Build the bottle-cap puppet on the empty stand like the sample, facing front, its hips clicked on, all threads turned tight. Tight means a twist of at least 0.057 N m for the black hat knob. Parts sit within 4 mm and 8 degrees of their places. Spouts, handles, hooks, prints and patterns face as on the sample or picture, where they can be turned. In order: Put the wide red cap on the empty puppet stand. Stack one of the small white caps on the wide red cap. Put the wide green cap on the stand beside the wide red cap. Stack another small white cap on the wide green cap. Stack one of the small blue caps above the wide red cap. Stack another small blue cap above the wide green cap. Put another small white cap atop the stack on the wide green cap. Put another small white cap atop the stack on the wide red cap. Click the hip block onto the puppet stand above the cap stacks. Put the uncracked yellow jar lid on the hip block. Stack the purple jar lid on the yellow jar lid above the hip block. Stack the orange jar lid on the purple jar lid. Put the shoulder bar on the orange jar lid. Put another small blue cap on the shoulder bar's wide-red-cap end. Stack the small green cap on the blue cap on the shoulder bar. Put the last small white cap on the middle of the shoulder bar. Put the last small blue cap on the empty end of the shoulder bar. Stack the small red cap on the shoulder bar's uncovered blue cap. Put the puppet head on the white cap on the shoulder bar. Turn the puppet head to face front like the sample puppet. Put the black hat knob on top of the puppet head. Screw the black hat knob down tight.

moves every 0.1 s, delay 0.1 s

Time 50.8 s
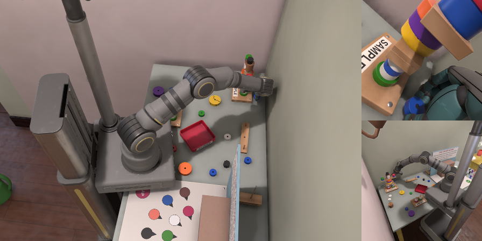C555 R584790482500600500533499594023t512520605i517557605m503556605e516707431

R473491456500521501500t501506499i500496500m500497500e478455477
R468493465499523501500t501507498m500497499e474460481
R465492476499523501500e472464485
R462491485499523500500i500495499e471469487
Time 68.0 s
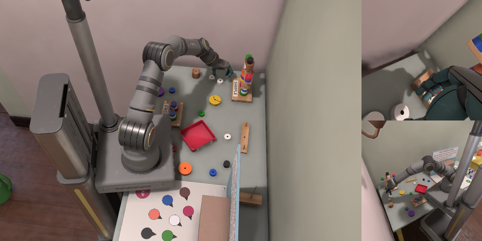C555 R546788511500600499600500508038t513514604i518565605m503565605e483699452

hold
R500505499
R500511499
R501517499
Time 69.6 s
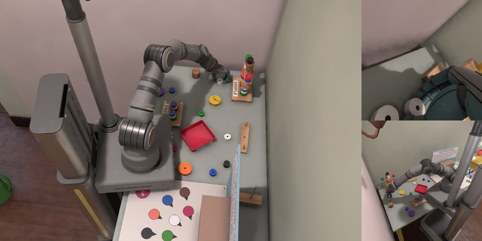C555 R546796512500600500600500508024t513519604i518556605m503555605e483704454

R490456489500503500500
R476461476500506500500t500504499
R463473464500509500500m500497499
R455483456500511500500i499497500
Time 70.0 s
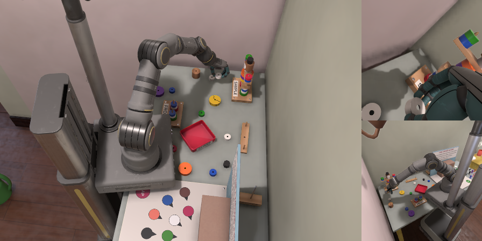C555 R541783507500600500600500504023t513520604i518556605m503556605e480694449

R452485453499512500500t500505499
R452486453499512501500
R452486452499512501500t500506499
R452487452499512501500i500497499
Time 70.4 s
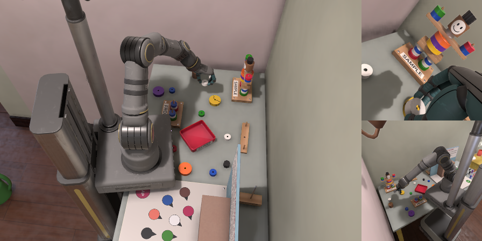C555 R525778491500600501600500490023t513520604i517556605m503556605e469682440

R452486452499512500500
R452486453499512500500
R452486453499512500500
R453487454499512501500
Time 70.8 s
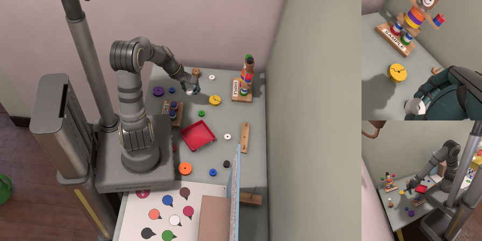C555 R508773475500600501597500477023t513520604i517556605m503556605e463673425

R456488456499511501500
R466495465499509501500
R476503475499506500500
R488506487499504500500
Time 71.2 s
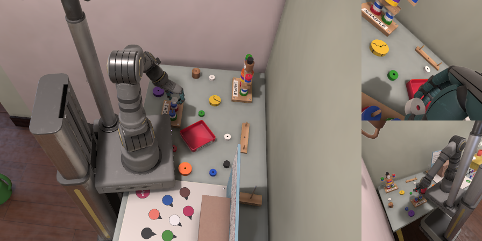C555 R494770461500600501594501465023t513520604i517556605m503556605e464669411

R495504494t500504499i500498499
Rt500503500i500499500
hold
hold
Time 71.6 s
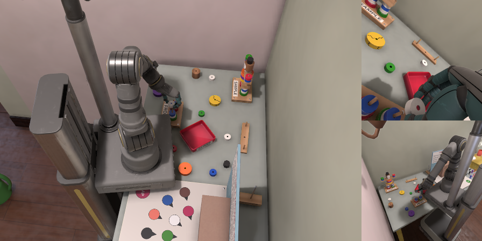C555 R492771459500600500593500463023t513520604i517556605m503555605e464669411

R501508500499500501500t500504499m500498499
R502516500
R502522500
R502523500499500500500
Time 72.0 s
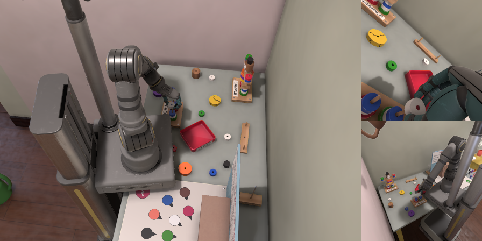C555 R492775459499600499593500463023t513520604i517556605m503555605e463669413

R501519499
R501515499
R501513499
R501512499t500503500m500499500
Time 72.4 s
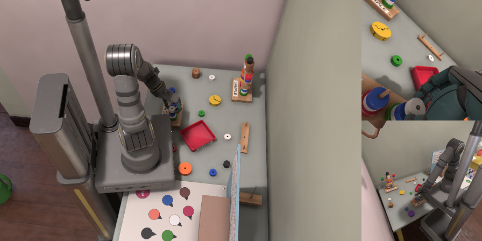C555 R492781459499600498593500463023t513520604i517556605m503556605e461671420

R501509499t500501500i500499500
R500504500t500499500i500501500m500501500
Rt500499500i500502500m500501500
Rt500498500i500503500m500502500
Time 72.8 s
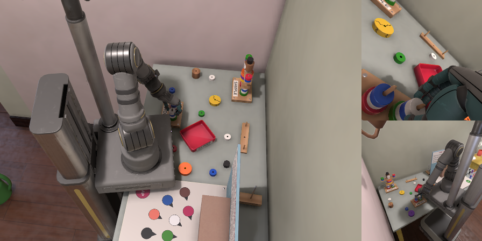C555 R492784459499600498593500463025t513519604i518557605m503556605e460673423

Rt500497500i500503500m500503500
Rt500495500i500506500m500506500
Rt500497500m500506500
Rt500499500
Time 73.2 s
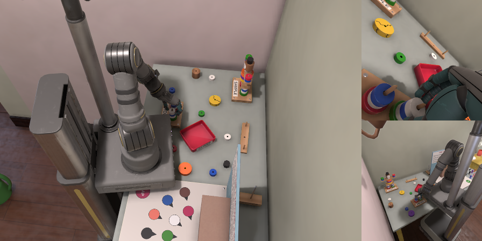C555 R492784459499600498593500463033t513515604i518561605m503561605e460673423

hold
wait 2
R501490499
R502480500t500498500i500501500m500501500
R507470507500497500500
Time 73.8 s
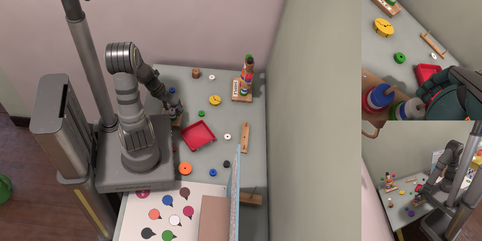C555 R492784459499600498593500463036t513515604i518564605m503564605e460672423

R515468517500494500500i500501500
R526476531500490500500
R534488541500487500500
R539497548501485500500e498511529
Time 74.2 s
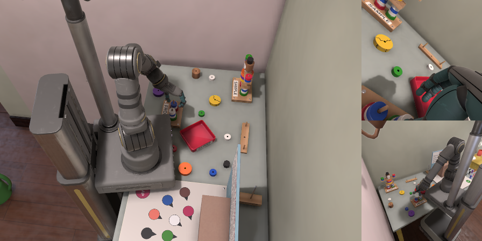C555 R496774464499600498595500468039t512514604i518565605m503565606e463670417

R541500550501484500500
R541500551502483500500
R542500551501483499500
R541500551501483499500
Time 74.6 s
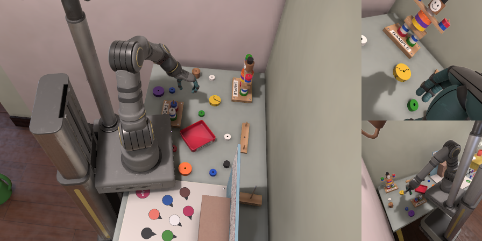C555 R509773481499600498599501486039t512513604i518565605m503565606e463674427

R541500551501483500500
R541500551502484500500
R541501551502484500500
R540503550502484500500
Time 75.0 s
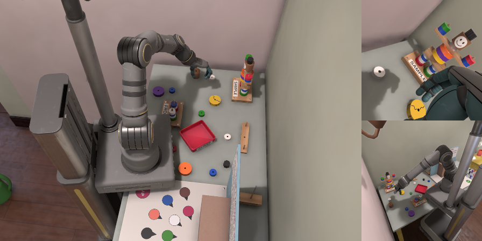C555 R523773499500600498600501506039t512513604i518565605m503565606e468681438

R538508546502484500500
R527522533502489500500
R515536518501494500500
R505541506501498500500
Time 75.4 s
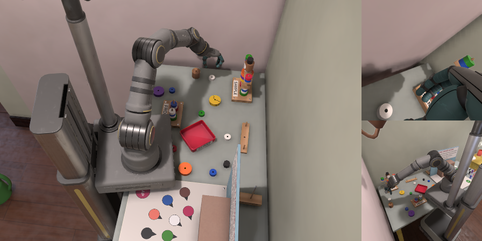C555 R536775515500600499597500524039t512513604i518565605m503565606e477690447

R501535500
R501520499
R500509499
hold
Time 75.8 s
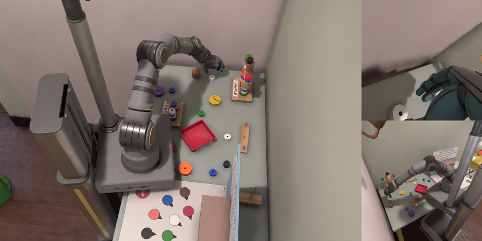C555 R537788517500600499597500525039t512513604i518565605m503565606e478697452

hold
hold
R500504499
R500510499
R500517500
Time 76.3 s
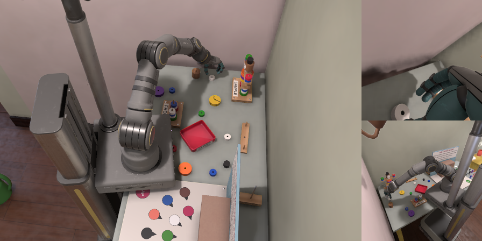C555 R537789517500600500597500525039t512513604i518565605m503565606e478698452

R501519500t500503500i500497500m500497500
R501519499t500505500i500495500m500494500
R501516499t500505500i500495500
R500510499t500505500i500495500m500494500
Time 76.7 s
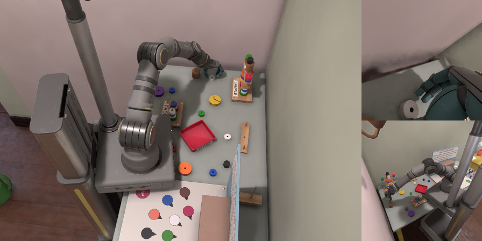C555 R537795517500600500597500525034t513515604i518562605m503562606e478701454

R500505499t500504500i500495500m500494500
Rt500504500i500495500m500494500
Rt500504500i500495500m500494500
Rt500499500m500500499
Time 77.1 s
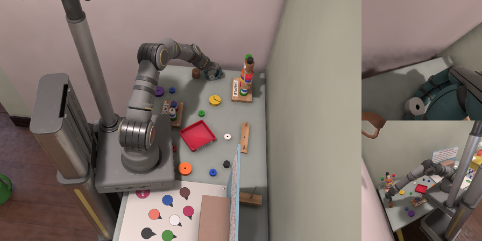C555 R537798517500600500597500525024t513519605i518557605m503556606e478703455

R500498499t500505499i500498499m501498499
R500490499t501508499i500497499
R500478499t501508498
R496464495i500496499m500497499
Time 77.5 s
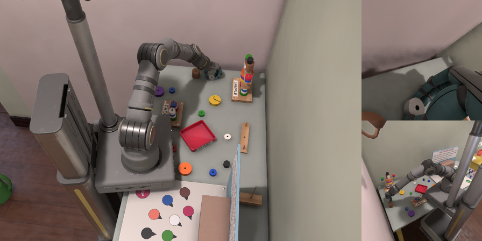C555 R537797517500600500597500525023t513520605i518555605m504555605e478703455

R490456489m500496499
R478460475500502500500
R466471463500503500500
R458480454500504501500
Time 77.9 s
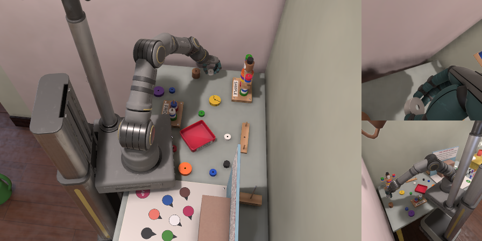C555 R534784514500600500597500525022t513520604i518555605m504555606e475693449

R455483451499503501500
R455484450499503500500
R454484451499503500500
R454484451499504500500
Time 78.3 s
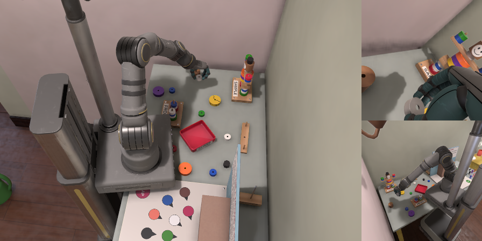C555 R519777498500600500598500521022t513520604i518555605m504555606e465680437

R455483451499504501500
R456484451499504500500
R459486454499503500500
R467494463499503500500
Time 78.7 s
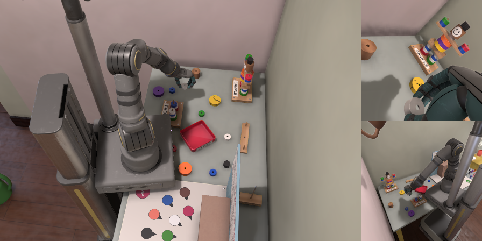C555 R503771481500600500599500517022t513520604i518555605m504555606e462671419

R477501474
R488505486
hold
hold
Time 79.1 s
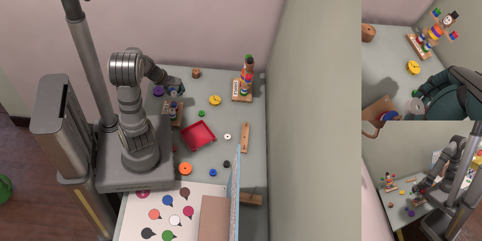C555 R493771471500600500599500515022t513520604i518555605m504555606e465668409

hold
hold
R501507500
R501516500499500499500
R501523499
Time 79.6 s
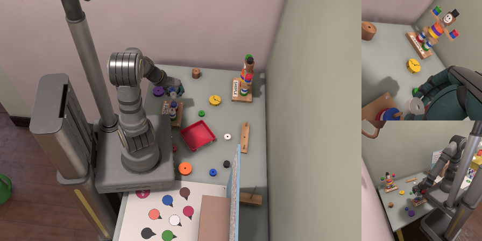C555 R493771471500600499599500514022t513520604i518555605m504555606e464669409

R501523499
R501519499500500499500
R501515499
R501513499
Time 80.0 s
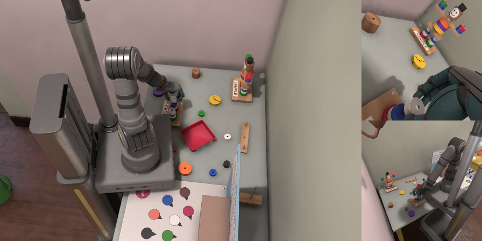C555 R493779471501600498599499514022t513520604i518555605m504555606e461670417

R501512499t500505499i500497499m500497499
R501509499t500502500i500499500m500499500
Rt500499500i500501500m500501500
Rt500499500i500502500m500502500
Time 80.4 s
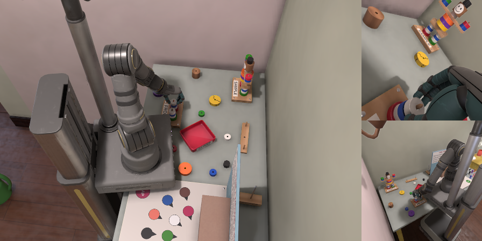C555 R493784470502600498599499514023t513520604i518555605m503555606e458672422

Rt500498500i500502500m500502500
Rt500498500i500503500m500503500
Rt500495500i500507500m500507500
Rt500497500
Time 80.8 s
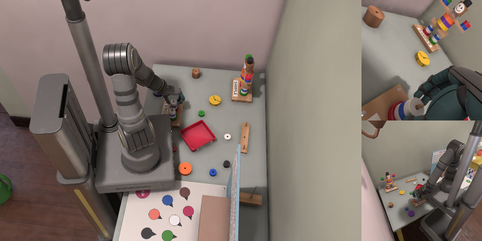C555 R493784471502600498599499514027t513518604i518558605m503557606e458672422

hold
Rm500502499
hold
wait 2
R503490498
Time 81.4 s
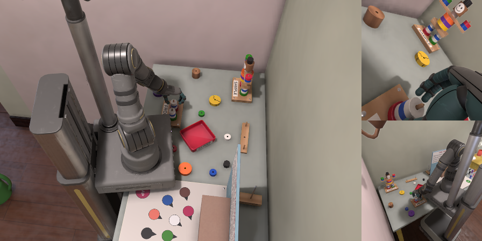C555 R493784471502600498599499514037t513515604i518564605m503564605e458672422

R508481496499501500500t500503500i500497500m500498500
R522475489497503500500t500505500i500495500m500495500
R538476480494504500500t500505500
R550484473492505500500t500502500i500498500m500498500
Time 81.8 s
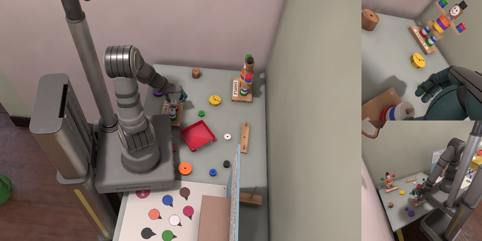C555 R496779469502600497599499513032t513517604i518561605m503562605e461670417

R556491468491506499500t500504500i499497500
R557497465490507499500t500501500i500498500m500498500
R557499463490507499500t500502500i500498500m500499500
R556499461490507500500t500507499i500495499m500496500
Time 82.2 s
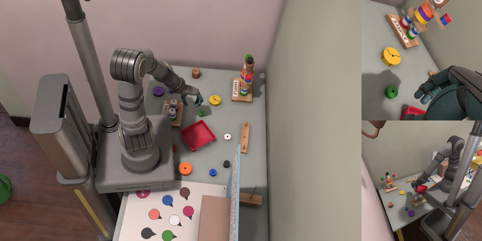C555 R511775461502599488600499508026t513520604i518558605m503560605e466669413

R554500459490507500500t500501500i500501500m500499500
R552499456490507500500t500499500i500501500e508505516
R549500454490507500500
R547499452490507500500
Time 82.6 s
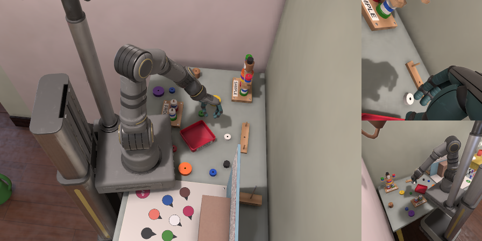C555 R533775445499597475600500498021t513523604i518557605m503557605e470670417

R545500451490507500500
R544499449490507500500
R542500447490507501500
R539499445491507501500
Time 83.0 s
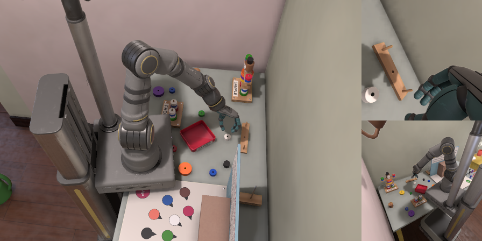C555 R549775428496593463599500490024t513521604i518557605m503557605e474673423

R537500443491506502500
R534500442491506501500
R532500441490506502500
R529501440490507502500
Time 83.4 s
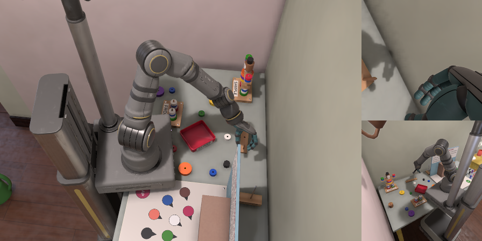C555 R562774408491588454598501482024t513521604i518557605m503557605e483677428

R525503440491506502500
R513509443494504501500
R500513449497502500500
R491515459
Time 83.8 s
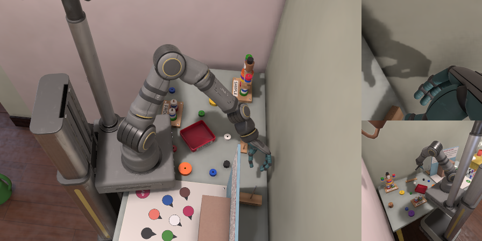C555 R570775387485583446597501474024t513521604i518557605m503557605e494683429

R489512468
R493507481
R497503491
hold
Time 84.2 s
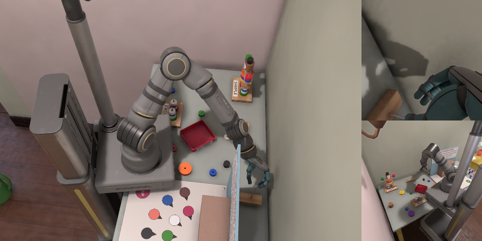C555 R567780375485582445596500474024t513521604i518557605m503557605e497687432

R500500500
hold
R500501499
R499506495
R498512491
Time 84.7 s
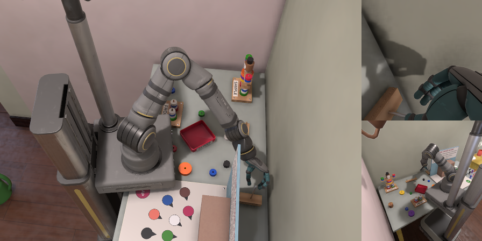C555 R567780375485582445597500474024t513521604i518557605m503557605e497687432

R497518488
R496520486t500502500i500498500m500498500
R496520486t500504500i500495500m500496500
R496518487t500504500m500496500
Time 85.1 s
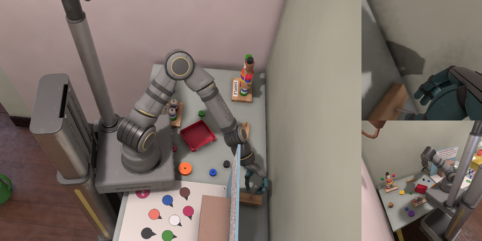C555 R566785371485582445597500474023t513521604i518557605m503557605e500693437

R498512492t500504500i500495500m500495500
R499506496t500504500i500495500m500495500
Ri500495500m500495500
Rt500504500i500495500m500495500
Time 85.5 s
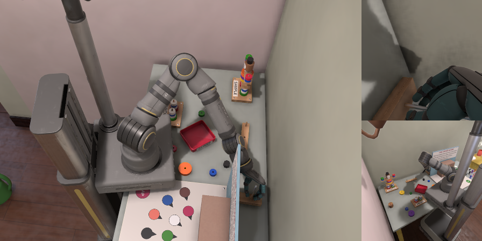C555 R565790368485582445597500474013t513526604i518551605m503551605e503701441

Rt500504500i500495500m500495500
Rt500504500i500495500m500495500
R501500501t500504500i500495500m500495500
R503500506t500501500i500498499m500498500
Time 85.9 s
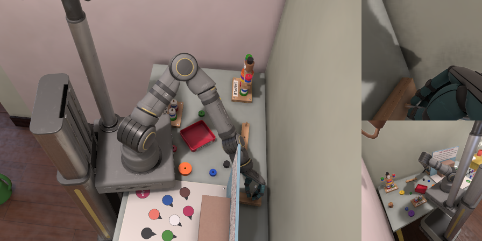C555 R565790368485582445597500474003t513530604i518546606m503546605e503701441

R506500513t500503498i499497498m500500499
R510500521i499497498
R511500526t501507498i500498499m500498499
R510500525t501506499m500497499
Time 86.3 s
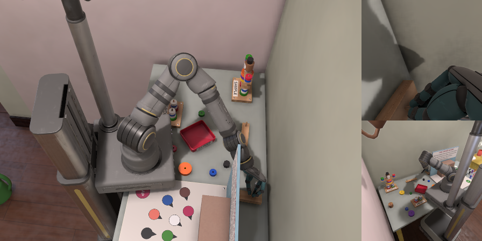C555 R567790372485582445597500474000t513531604i517540605m503544605e502699440

R508500520t500503500m500497500
R505501511t500500499m500500499
R503501504500501500500t500499500m500502500
Rt500498500i500502501m500503500
